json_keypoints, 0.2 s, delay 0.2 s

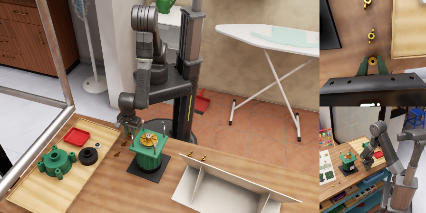R 331 318 22, 0 0 -100, 70 -71 0, 24. Base. Camera 552 1203 1037, -29 -68 -67, -92 38 2
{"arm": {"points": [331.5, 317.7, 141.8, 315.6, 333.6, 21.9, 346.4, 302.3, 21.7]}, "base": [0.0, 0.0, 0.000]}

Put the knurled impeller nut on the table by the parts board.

{"arm": {"points": [330.8, 317.6, 135.2, 308.0, 340.5, 15.3, 353.1, 295.1, 15.1]}}
